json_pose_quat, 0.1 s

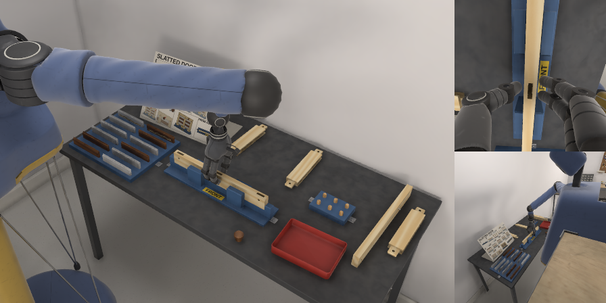R 587 -429 70, 2 1 -100, -100 0 -2, 32, tips 0 -27 176, 15 26 178, -15 27 178. Base. Camera -500 -1289 1331, 61 46 -64, 61 -79 0
{"arm": {"position": [0.587, -0.429, 0.070], "rotation": [0.008, -0.706, 0.708, -0.002], "gripper": 0.032, "thumb": [0.000, -0.027, 0.176], "index": [0.015, 0.026, 0.178], "middle": [-0.015, 0.027, 0.178]}, "base": [0.000, 0.000, 0.000]}

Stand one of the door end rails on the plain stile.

{"arm": {"position": [0.586, -0.428, 0.073], "index": [0.015, 0.027, 0.178]}}
